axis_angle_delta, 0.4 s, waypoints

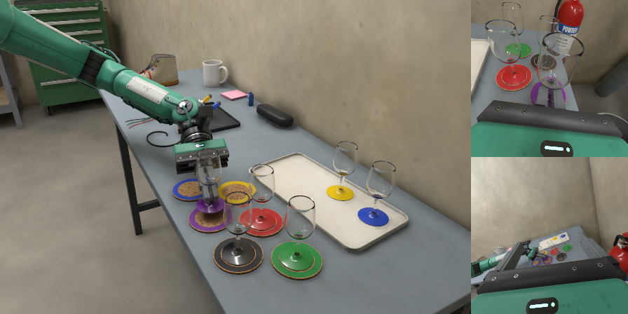R 516 -15 392, 45 89 -7, 86 -46 -23, 110. L 528 403 53, 64 -63 -44, -71 -71 0, 7. Camera 866 -92 468, -43 76 -48, 87 49 -1

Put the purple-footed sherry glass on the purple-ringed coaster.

right position: 0.0 0.0 0.0; rotation: 0.77 -0.64 -0.04 0.1
left position: 0.5 -1.0 -1.2; gripper: 0.0
